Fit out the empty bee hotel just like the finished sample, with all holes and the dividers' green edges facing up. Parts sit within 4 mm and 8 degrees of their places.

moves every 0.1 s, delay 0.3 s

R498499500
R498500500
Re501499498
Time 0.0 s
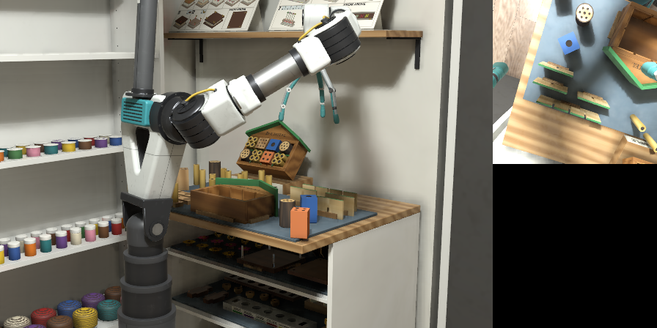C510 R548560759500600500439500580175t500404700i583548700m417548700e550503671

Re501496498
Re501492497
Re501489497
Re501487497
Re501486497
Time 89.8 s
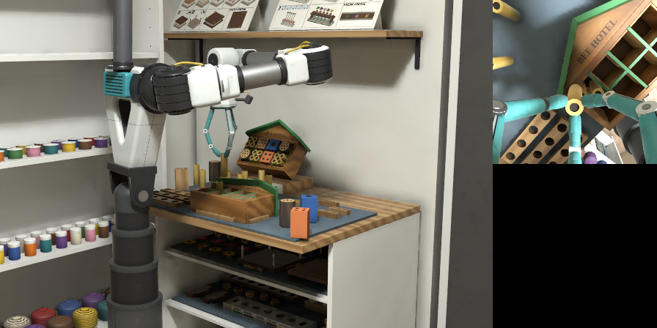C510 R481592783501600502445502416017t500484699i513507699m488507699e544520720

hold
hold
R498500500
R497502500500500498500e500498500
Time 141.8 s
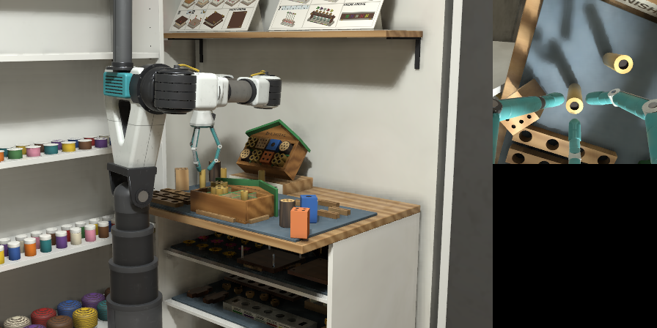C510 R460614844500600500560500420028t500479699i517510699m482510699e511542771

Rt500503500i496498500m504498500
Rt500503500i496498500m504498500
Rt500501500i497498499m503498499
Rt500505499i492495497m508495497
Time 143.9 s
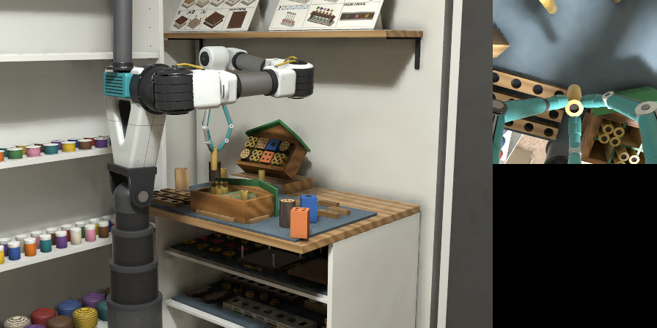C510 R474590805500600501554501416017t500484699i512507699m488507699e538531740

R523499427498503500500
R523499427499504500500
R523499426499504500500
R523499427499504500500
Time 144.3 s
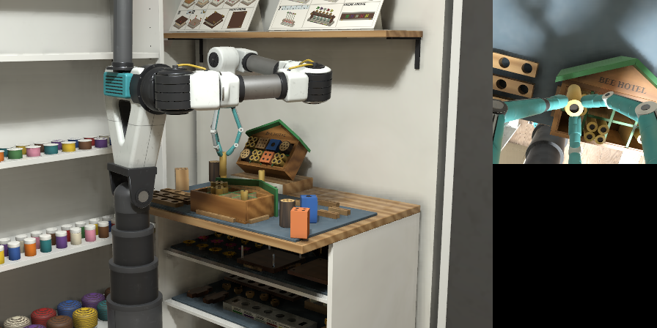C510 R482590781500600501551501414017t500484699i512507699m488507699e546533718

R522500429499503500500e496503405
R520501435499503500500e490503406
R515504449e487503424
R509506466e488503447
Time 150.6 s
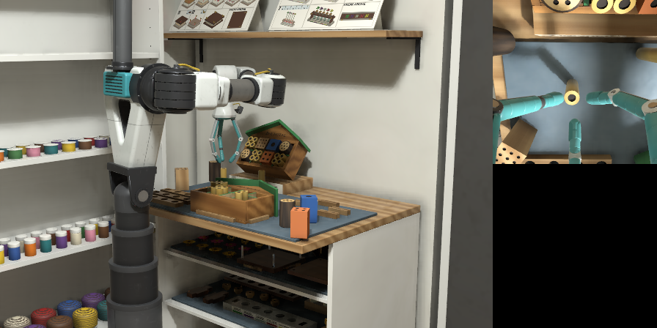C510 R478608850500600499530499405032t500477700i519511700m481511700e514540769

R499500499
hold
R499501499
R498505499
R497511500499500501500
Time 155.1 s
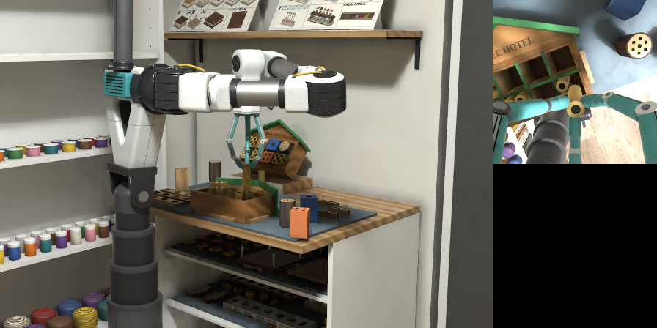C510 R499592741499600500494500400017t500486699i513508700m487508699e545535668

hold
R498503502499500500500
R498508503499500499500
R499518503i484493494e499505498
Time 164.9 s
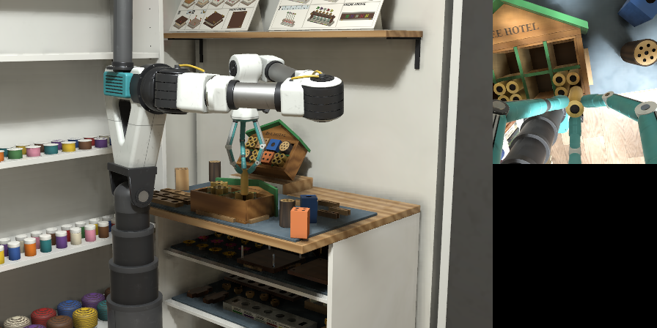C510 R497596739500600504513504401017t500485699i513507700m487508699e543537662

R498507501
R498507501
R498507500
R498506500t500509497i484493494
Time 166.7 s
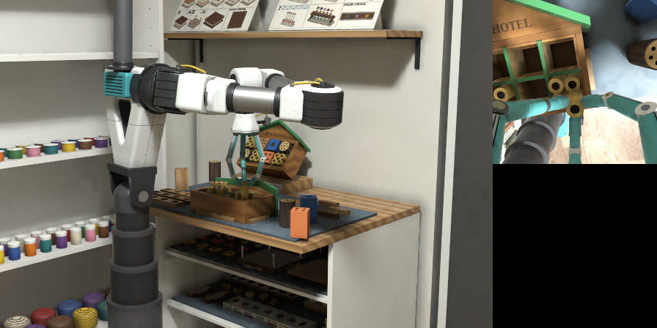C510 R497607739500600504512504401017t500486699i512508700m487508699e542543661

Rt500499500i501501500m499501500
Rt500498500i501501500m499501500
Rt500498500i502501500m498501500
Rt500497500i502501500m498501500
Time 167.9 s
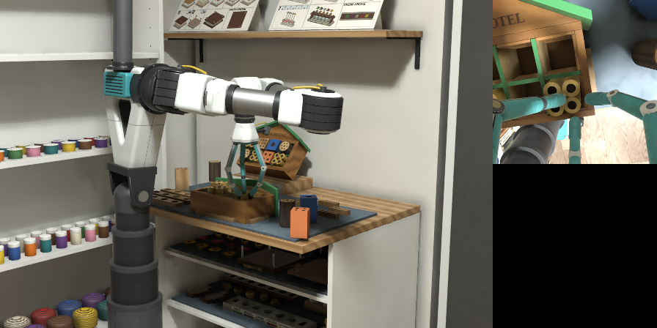C510 R497610739500600504513504401027t500481699i518511700m483510700e542544660

R557496473497518501500t500487500i511507500m488507500
R560500473497518501500
R556503474497517500500
R543506480498514500500
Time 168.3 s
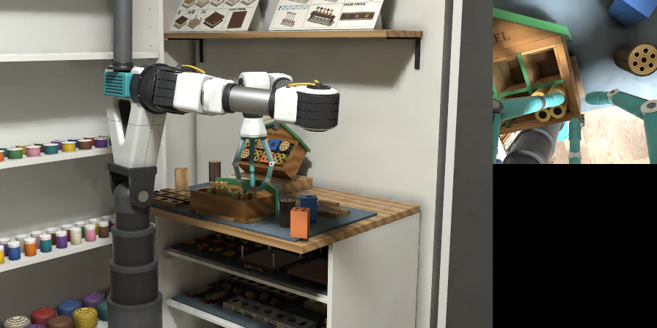C510 R508607734500600503501503400038t500474700i522513700m478513700e536541647

R529508486498510499500
R515506493499506499500
hold
R501500499
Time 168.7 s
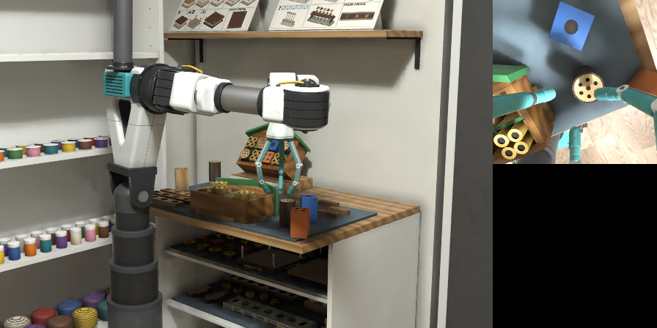C510 R525608727499600501483500401055t500466700i529517700m470517700e530540638

hold
hold
hold
R498505502
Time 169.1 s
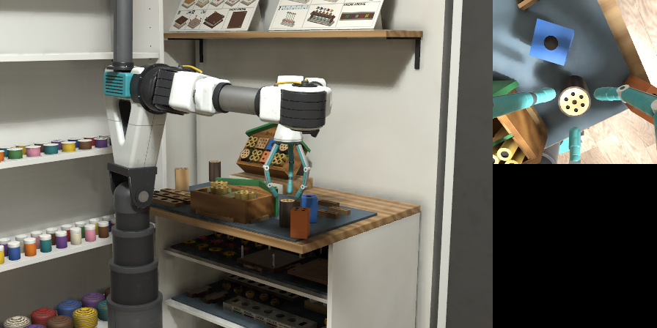C510 R528610725500600500480500402055t500466700i529517700m470517700e529540637

R497510502
R497515502
R498515501t500504500i497498500m503498500
R498511500t500506500i495497500m505497500
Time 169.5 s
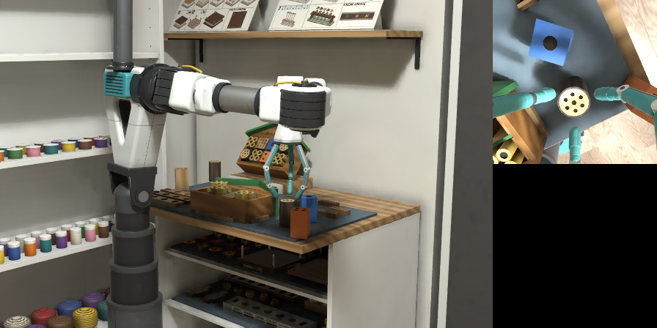C510 R528611726500600500480500402055t500466700i529517700m470517700e529540637

R499506501t500506500
Rt500506500i495497500m505497500
R499501500t500506500i495497500m505497500
R498500500t500501500i499499500m501500500
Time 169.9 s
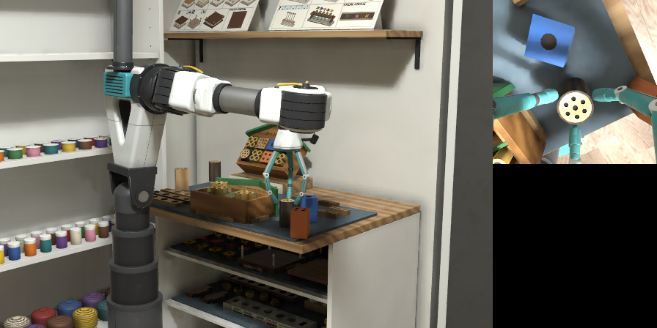C510 R527615726500600500480500402045t500472700i525515700m475515700e529541638

Rt500505498i493496498m507496498
Rt500510497i487492496m513493496
Rt500514496i482490494m517490495
R499498500
R499493500m516490495
R499484501e498493496
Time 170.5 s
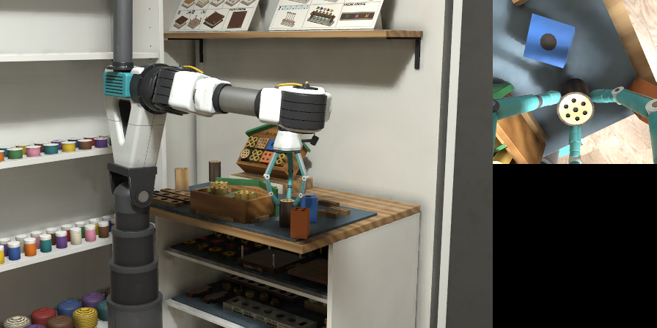C510 R527616726500600500480500402040t500475699i523514700m477514700e529541637

R498468501500501500500t500510498i486492496m514492496e499490499
R497453502t500508498i489493497m512493497e500487499
R493442507500504500500t500509498i488493496m513493496
R487438516500506500500t500511497i486492495m514492495
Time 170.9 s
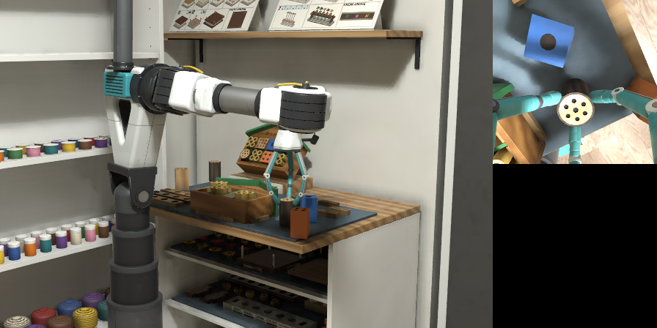C510 R528613726500600500480500402040t500475699i523514700m477513700e529540637

R477447529500507500500t500512497i484491495m516491495
R468460542499508500500i483490495
R460477551499508500500e535495564
R457490555499508500500e532494572
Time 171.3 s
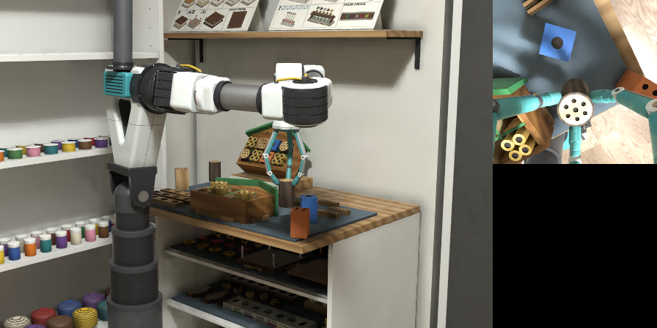C510 R526596728500600501475501403040t500475699i523514699m477514699e533536643

R458504552500508500500i483491495
R464515545500507500500
R474522530501506501500
R485522516
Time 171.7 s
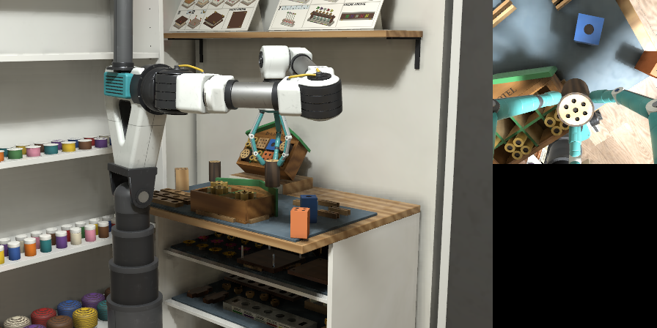C510 R514589743500600500467500406040t500475699i523513699m477514699e544534666

R493515506t500510498i486492496m514492496
Rt500508498i488493497m512493497
hold
hold
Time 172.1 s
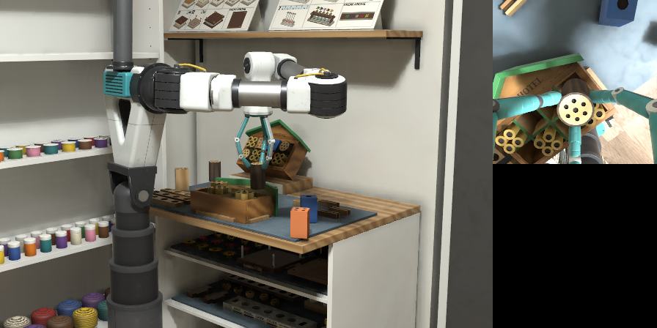C510 R506595753499600500461500408040t500475699i523514699m477513699e547537676

hold
hold
R499501500
R499504500
R499506500
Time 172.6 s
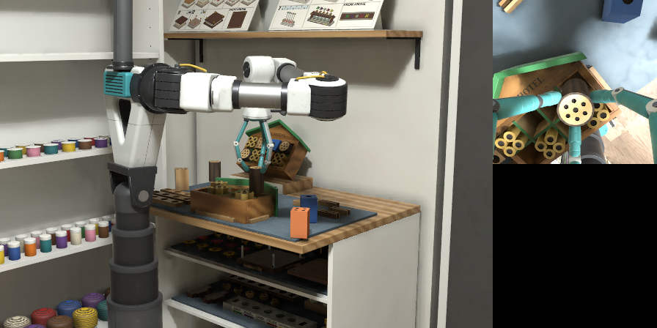C510 R506597753499600500461500408040t500475699i523514700m477514700e547538676

R499506500
R499506501
R499506501
R498505501
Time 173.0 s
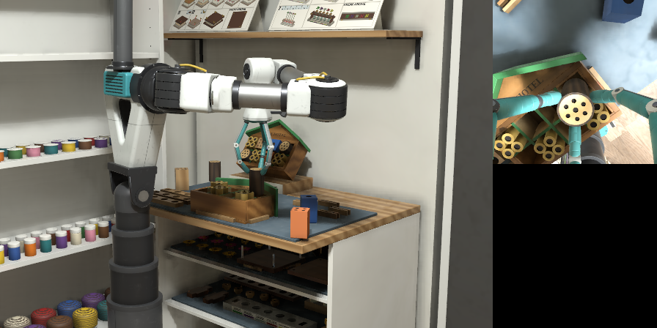C510 R506599753499600500461500408040t500475699i523514700m477514700e546539675

R498503500
R498501500t500510498i486492496m515492496
Rt500512497i484491495m516491495
Ri483491495m517491495
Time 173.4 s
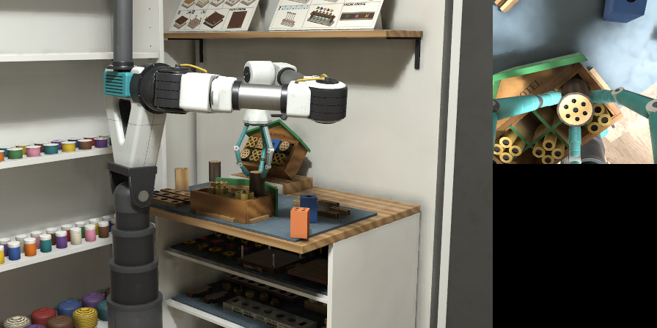C510 R506601753499600500461500408040t500475699i523514700m477514700e546540675

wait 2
R498506501
R498514501
R498524500
R499529500
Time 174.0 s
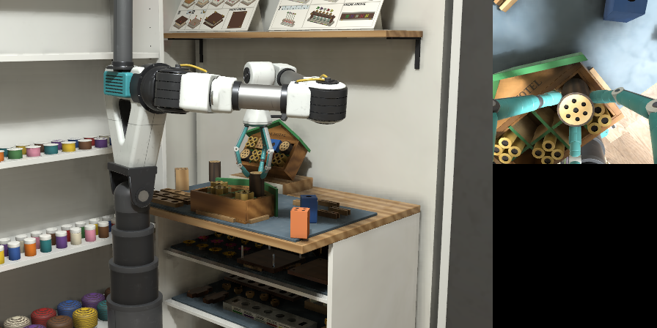C510 R506601753499600501461500408040t500475699i523514700m477514699e546540675

R499528500
R499523500t500507498i489494497m511494497
R499515500t500502499i496498499m504498499
Rt500499500i501500500m499500500
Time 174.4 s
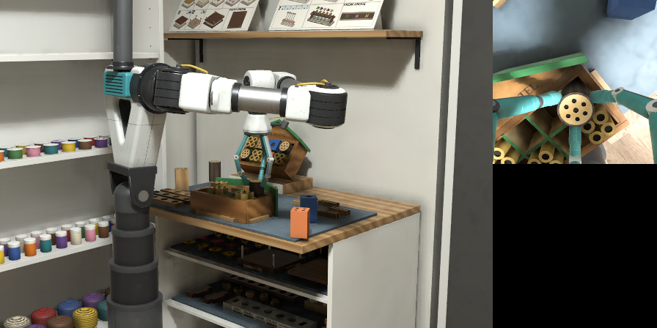C510 R506609753499600500461500408040t500475699i523514700m477514699e546544674

R498503500t500499500i501501500m499501500
Rt500498500i501501500m499501500
Rt500498500i502501500m498501500
Rt500496500i503502500m497502500
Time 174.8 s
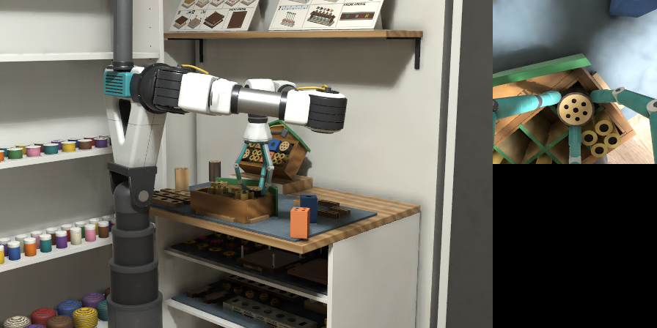C510 R506613753499600500461500408043t500474699i524515700m475515700e546546674

Rm498501500
Rt500497500i502500500
R499498501
R499491501
R500483500
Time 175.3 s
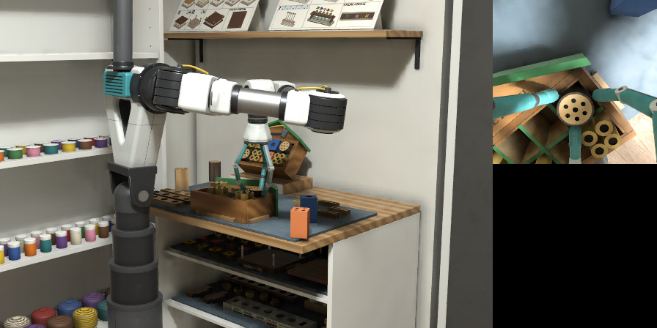C510 R506614753499600500461500408051t500469699i527517700m473516700e546546674

R506471498500501499500
R515463494t500497500i502502500m497501500
R533468486499503499500t500494500i505503500m495503500
R550480479499504500500e487486455
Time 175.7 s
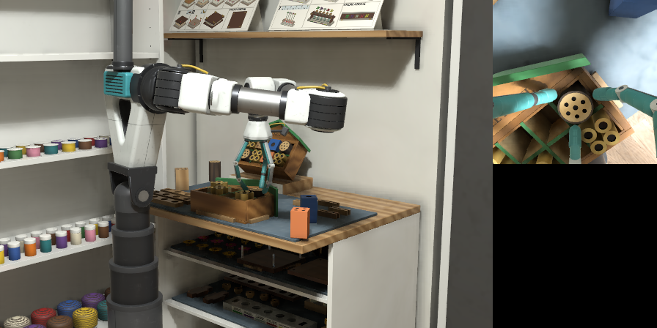C510 R507610753499600501461500408051t500468699i528516700m473516700e546544674

R563491473499505500500
R568498471500505500500
R566507471500505499500
R560514474500504499500
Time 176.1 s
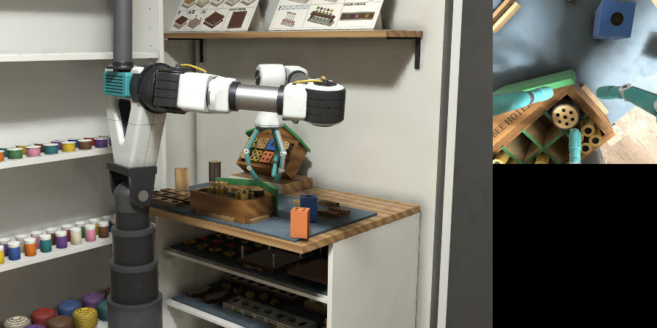C510 R520602748500600500458500409062t500463699i532519700m468519700e543540663

R544519481500504499500
R527520489
R512515495
hold
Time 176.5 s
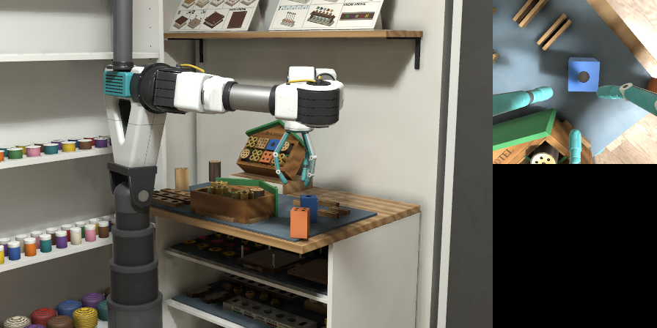C510 R540605740499600500453500412062t500462699i533519700m468519700e538540652

hold
hold
R498499500
hold
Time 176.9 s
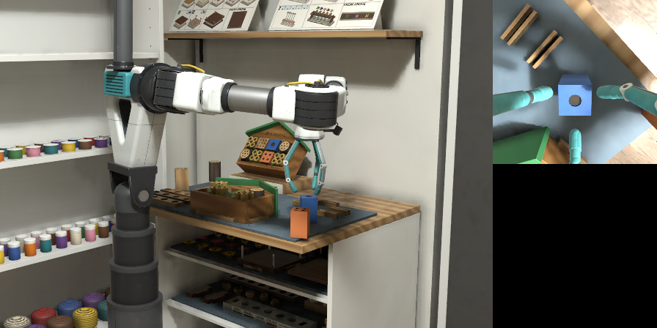C510 R543609739500600500452500412062t500462699i533519700m468519700e537541650

R498500500
R499504500
R499510500499500500500
R499514501
R499514501t500502500i497498500m502498500
R499510501t500504500i495497500m504497500
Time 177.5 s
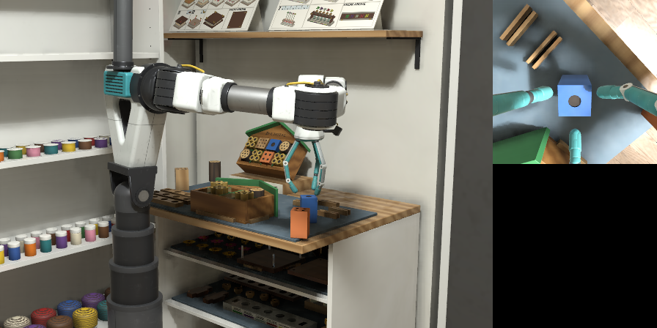C510 R543610738500600500452500412062t500462699i533519700m468519700e537541650

R499506500t500504500m504497500
Rt500504500i495497500m505497500
Rt500504501i495497500m505497500
Rt500504501i499500500m505497500
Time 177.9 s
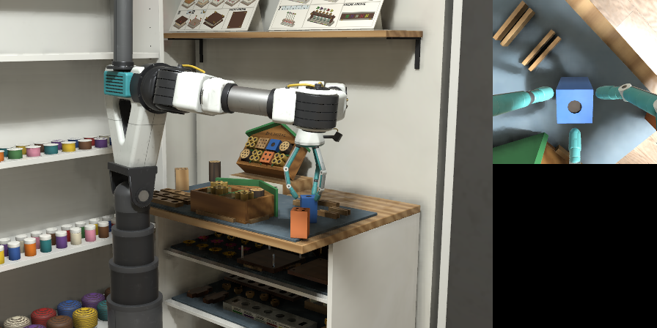C510 R544615738500600499452499412056t500465699i529517700m470517700e537542651

Rt500499500m505497500
Rt500502499i498499499m501500499
Rt500507498i491494498m506497498
Rt500513497i486491496m511494496
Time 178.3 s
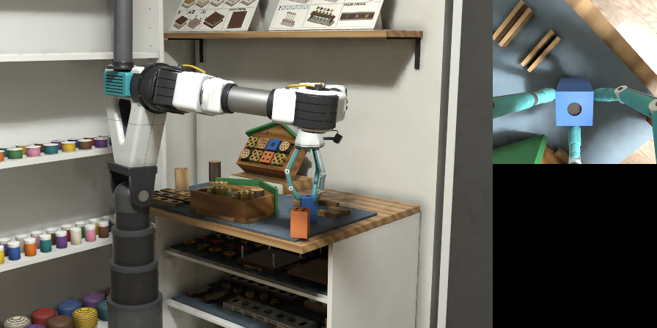C510 R544615738500600499452499412049t500468700i527516700m475514700e537542651

Rt500515497i482488495m516491496
hold
hold
R498492501i483487495
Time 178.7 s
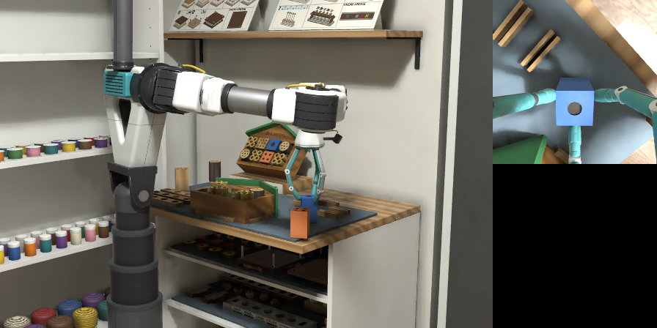C510 R544615738500600499452499412045t500470699i526516700m477513699e537543651

R498483501
R498466501
R498451501500501500500
R496438502500506500500e502480501
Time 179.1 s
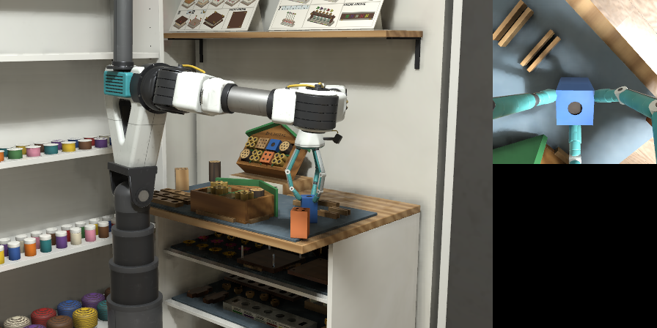C510 R544615738500600499452499412044t500470699i526516700m478513699e537542651

R490434505500512500500e504479506
R476442512500518500500
R459457521499521500500
R445475527499523500500
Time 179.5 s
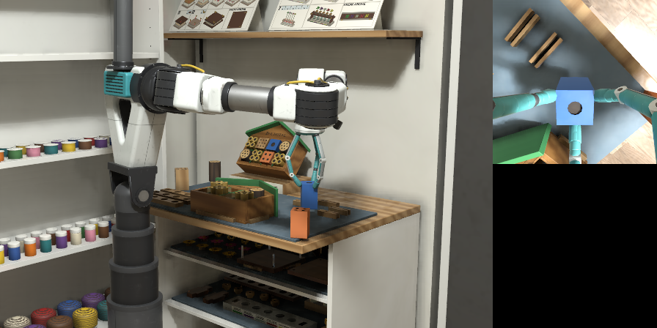C510 R543600739500600500449500414044t500470699i526516700m478513699e538537652

R437487532499524500500
R434494533499524500500
R432498533500524500500i484486495e515495551
R432499534500524501500e513493557
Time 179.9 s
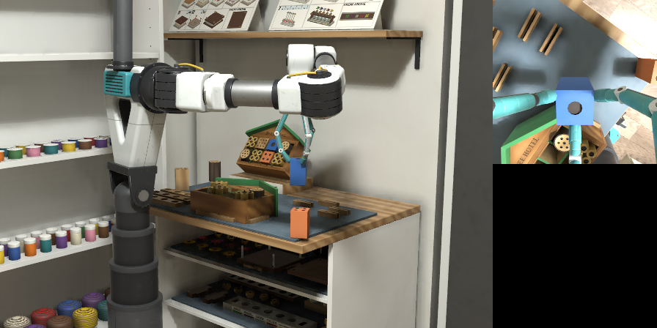C510 R531587745500600499432500427044t500470699i526516700m478513699e543534662

R433501533500524501500
R442513528500523501500
R454525521500521501500
R470531513500517501500
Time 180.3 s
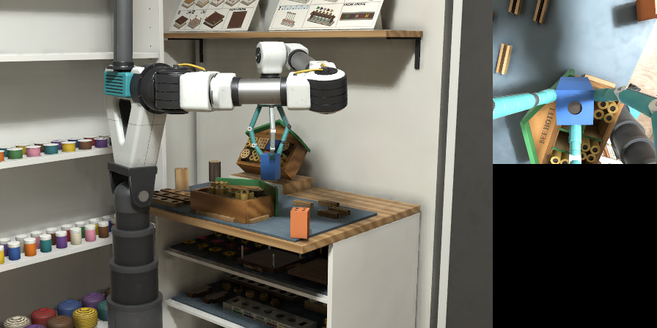C510 R510587755500600499415500447044t500470699i526515700m479513699e547532681

R484527506500512501500
R493518502
hold
hold
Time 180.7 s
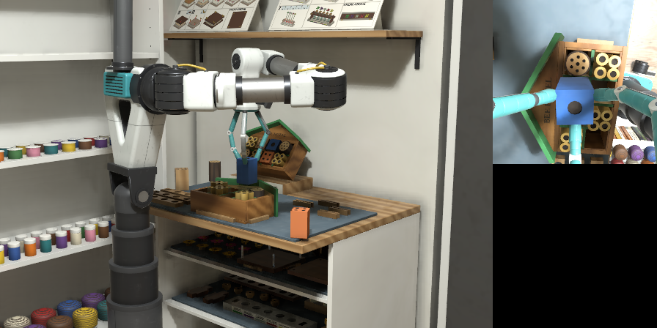C510 R497594762500600499406499467044t500470699i526515700m479513699e549535693

hold
hold
Ri484488495m512492496
R499500501
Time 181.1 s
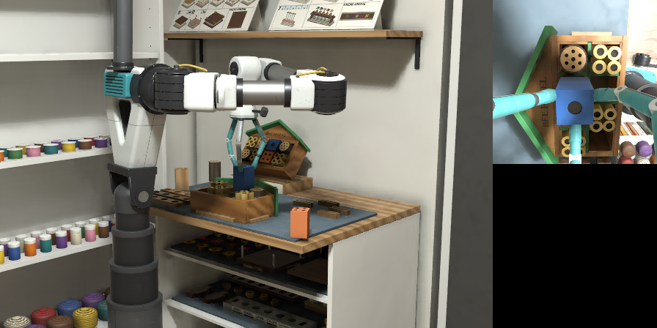C510 R496597762499600499404498471044t500470699i526515700m479513699e549536693

R499502502
R499504502
R498505502
R498506501
R498506500
R499505500
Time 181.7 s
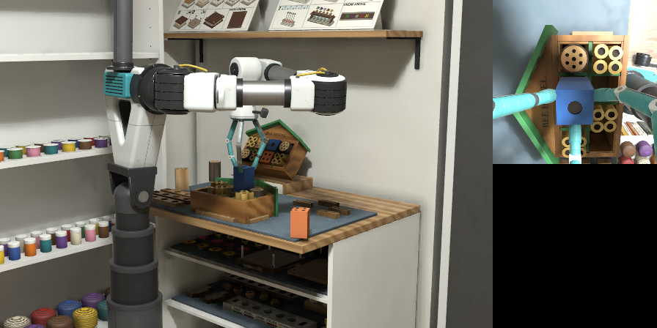C510 R496598762499600499404498470044t500470699i526515700m479513699e549537693

hold
hold
hold
R498500500
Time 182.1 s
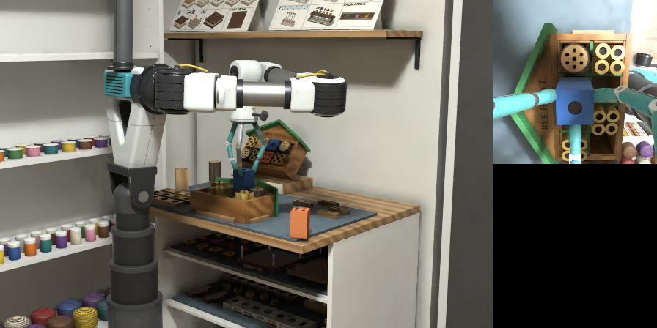C510 R496600762499600499404498470044t500470699i526515700m479513699e549538693

R498506500
R498514500t501513497m511492496
R499524500
R499530500
R499528501t501513497i483487494
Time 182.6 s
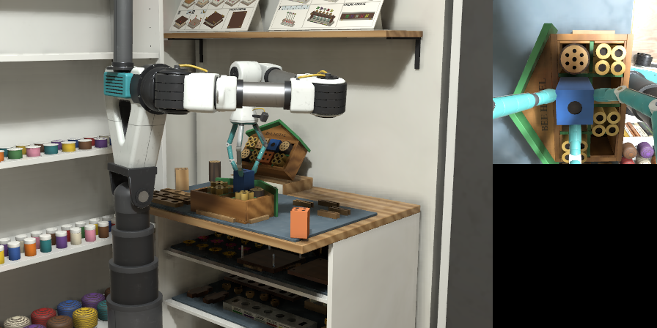C510 R496602762499600499404498471044t500470699i526515700m479513699e548539693

R498523500t501510498i487490496m508494497
R498514501t500503499i496497499m503498499
R498508501t500499500i501500500m499500500
Rt500499500i501500500m499500500
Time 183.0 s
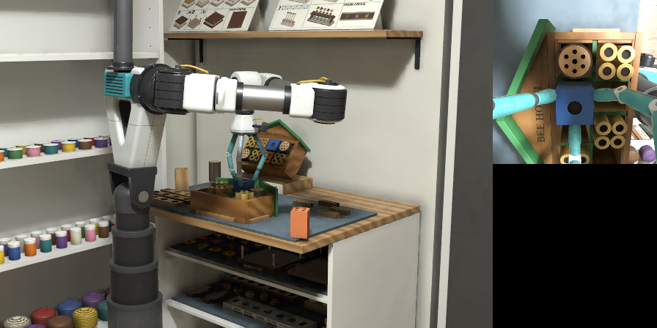C510 R496610762499600499404498470044t500470699i526515699m478512699e548544692

Rt500498500i501500500m498501500
Rt500498500i502501500m498501500
Rt500495500i504502500m495503500
R499499500t500497500i504502500m493504500
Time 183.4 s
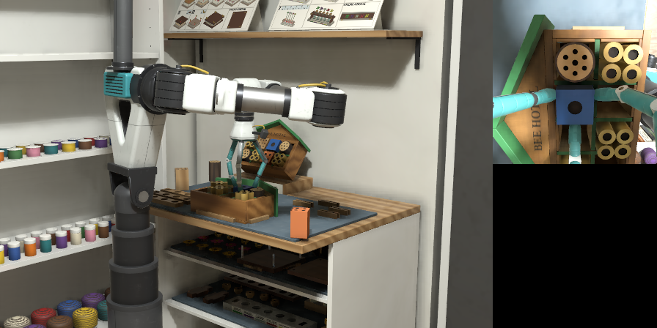C510 R496613762499600499404498470048t500468699i528516700m477513699e548545692

Rt500499500i502501500
R499498500
R499492500
R498483501
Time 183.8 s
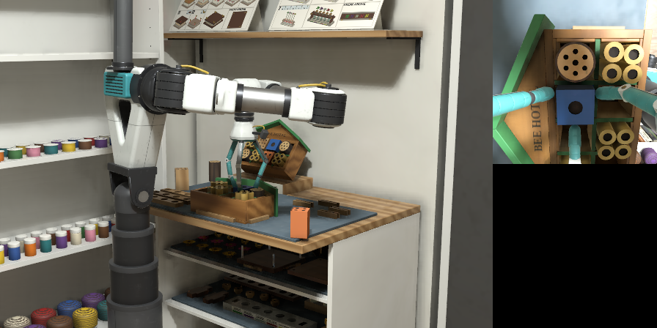C510 R496613763499600499404498470058t500464699i532518700m471517699e548545692

R497469506501500499500e502482503
R495460514501499500500e502478512
R491465533503498500500e501481529
R487478552504496501500t500502500i498499500m502499500
